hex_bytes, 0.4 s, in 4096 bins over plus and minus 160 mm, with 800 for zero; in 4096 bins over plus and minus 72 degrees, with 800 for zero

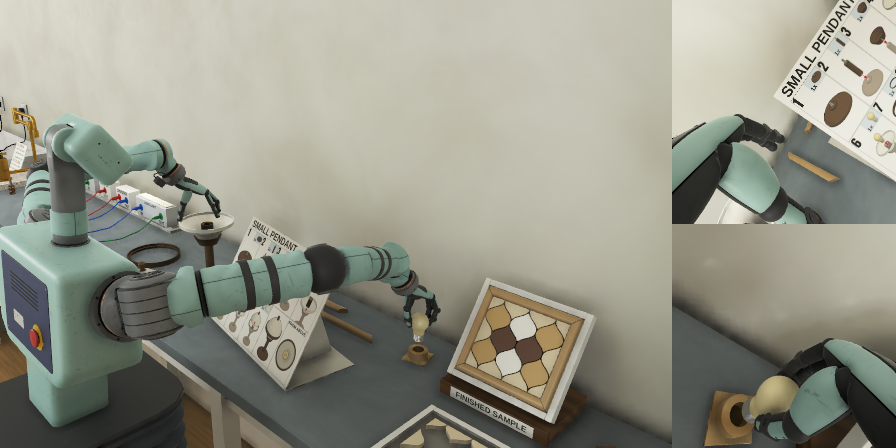R 202 744 1335, 0 100 -1, 91 0 42, 35, tips 13 14 104, 18 61 105, 3 62 105. L -371 572 1602, 0 100 0, -94 0 -33, 81, tips 13 11 103, 18 -89 104, 4 -90 105. Base. Camera 845, 0 35 94, 100 0 0

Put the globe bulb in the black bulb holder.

7B973134E800800800BD27FB77E81180D8628137F983980A800800800800800800000800800800800800800800800800800800800
